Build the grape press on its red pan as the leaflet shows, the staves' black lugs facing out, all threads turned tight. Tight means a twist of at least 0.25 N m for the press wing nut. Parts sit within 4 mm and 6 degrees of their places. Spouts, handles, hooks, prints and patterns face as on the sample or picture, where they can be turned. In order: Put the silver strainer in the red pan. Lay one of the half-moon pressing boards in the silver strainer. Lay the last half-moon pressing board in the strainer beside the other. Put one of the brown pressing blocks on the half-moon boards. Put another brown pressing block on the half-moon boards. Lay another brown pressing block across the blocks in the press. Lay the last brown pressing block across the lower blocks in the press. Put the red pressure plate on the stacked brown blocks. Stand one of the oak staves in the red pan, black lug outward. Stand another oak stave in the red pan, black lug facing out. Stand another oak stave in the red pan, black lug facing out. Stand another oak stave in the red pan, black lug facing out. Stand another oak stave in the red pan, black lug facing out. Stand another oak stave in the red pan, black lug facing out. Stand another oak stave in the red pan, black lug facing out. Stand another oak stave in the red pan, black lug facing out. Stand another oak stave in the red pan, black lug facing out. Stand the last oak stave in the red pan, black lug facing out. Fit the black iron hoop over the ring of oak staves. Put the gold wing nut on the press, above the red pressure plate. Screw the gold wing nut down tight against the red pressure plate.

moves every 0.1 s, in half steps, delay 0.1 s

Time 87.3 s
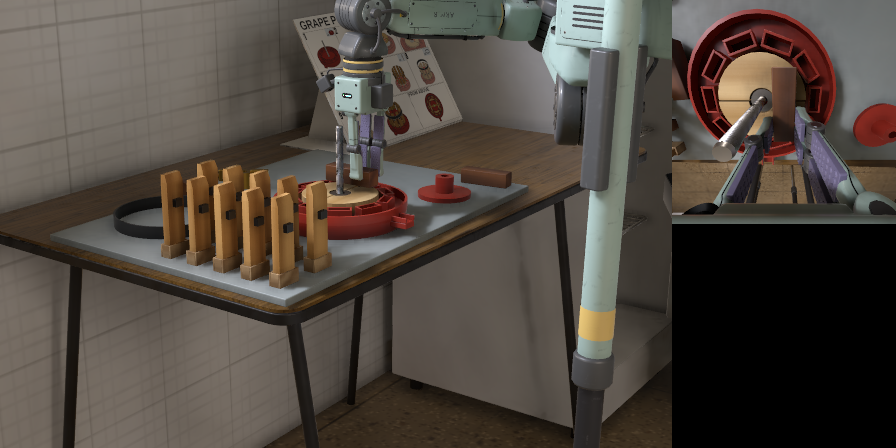C517 R509612685500600500560500580025e592560721

hold
hold
R500500500500500502510
R500500500500500502509
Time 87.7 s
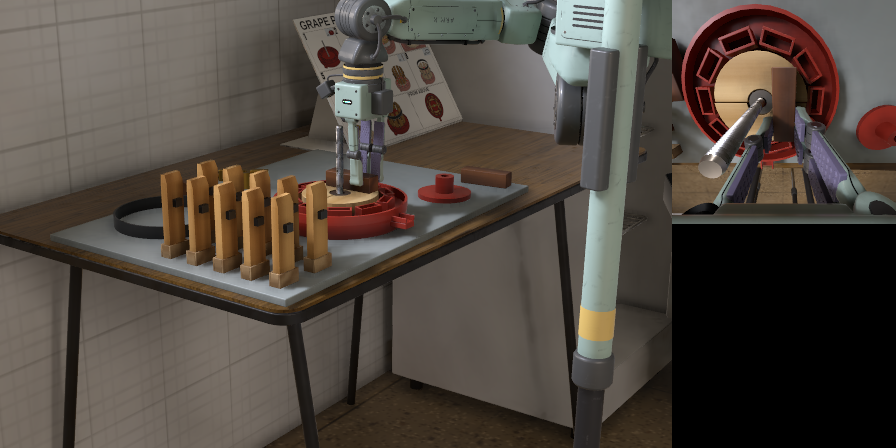C517 R509613685500600500560500580025e593561721

R500500500500500500500
hold
R500498500
R500480500
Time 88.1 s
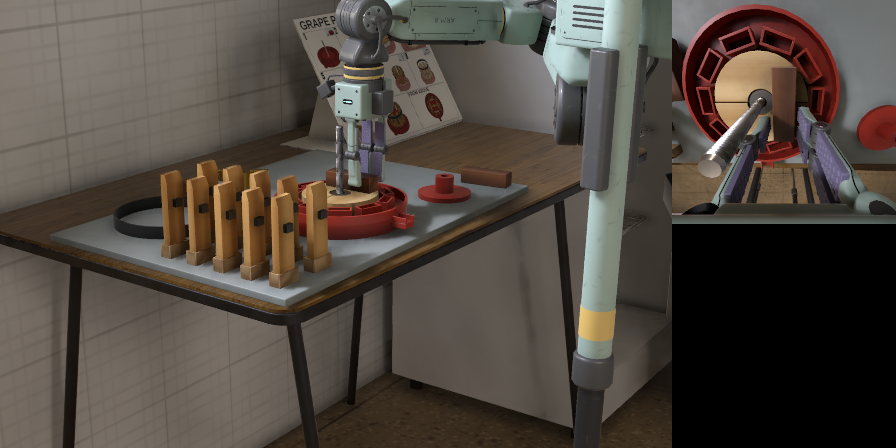C517 R509613685500600500560500580034e593561721

R500458500500500500540
R500428500500500500540
R500402500500500500540
R496390501500498500540
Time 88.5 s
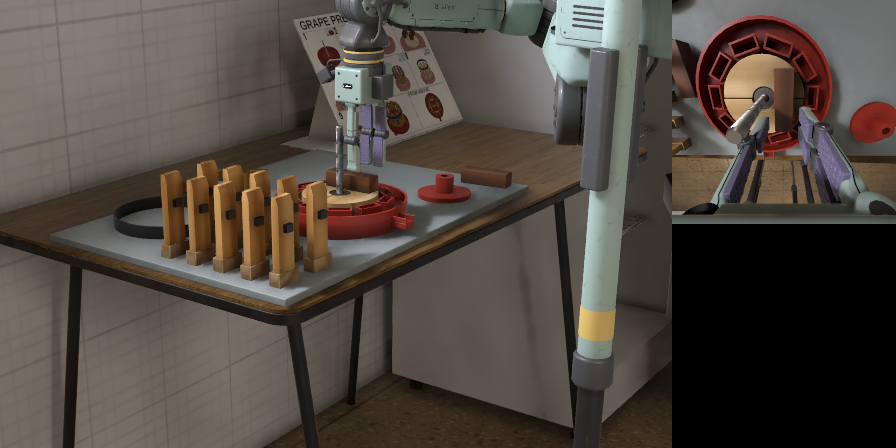C517 R509601686499600500560500580045e592553719

R487398506500494500540
R454442518500478500540
R421492531500462498535e434488494
R404526540500454498500e424500495
